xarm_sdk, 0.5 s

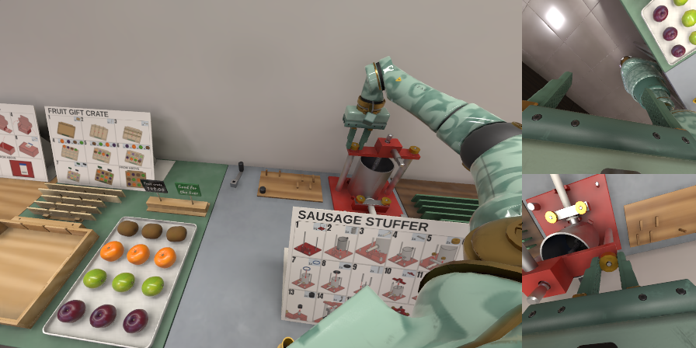R 447 -575 228, -1 1 -100, 61 79 0, 26. L 301 442 342, 1 0 -100, 0 -100 0, 110. Base. Camera 116 -41 626, 63 -36 -69, -49 -87 0
right.set_servo_cartesian([446.7, -575.2, 228.3, 179.9, -0.8, 142.4])
right.set_gripper_position(204)
left.set_servo_cartesian([301.0, 442.3, 342.5, 179.8, -0.3, 0.0])
left.set_gripper_position(850)
base.move(0.0, 0.0, 0.0)

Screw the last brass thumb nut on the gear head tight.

right.set_servo_cartesian([445.3, -575.3, 228.2, 179.4, -0.7, 179.6])
right.set_gripper_position(320)
left.set_servo_cartesian([300.5, 442.6, 342.4, 179.8, -0.3, 0.0])
base.move(0.1, 0.0, 0.0)
